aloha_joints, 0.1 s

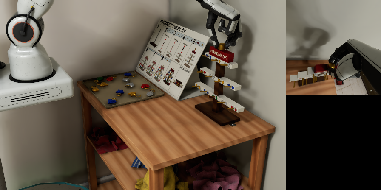R joints 19 27 87 -25 35 17, 744 -244 312, 1 1 -100, 84 -55 0, 18, tips 21 47 176, 34 86 178, 8 86 178, -14 60 80, -31 59 72. Torso joints 567. Camera -146 -1335 726, 41 81 -42, 89 -45 -1
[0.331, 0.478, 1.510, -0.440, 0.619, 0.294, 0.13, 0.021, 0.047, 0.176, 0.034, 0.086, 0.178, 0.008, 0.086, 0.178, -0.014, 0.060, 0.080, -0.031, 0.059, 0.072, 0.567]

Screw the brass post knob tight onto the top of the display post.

[0.292, 0.493, 1.485, -0.664, 0.724, 0.593, 0.03, 0.024, 0.078, 0.164, 0.031, 0.068, 0.171, 0.008, 0.071, 0.171, -0.014, 0.060, 0.080, -0.030, 0.059, 0.072, 0.567]
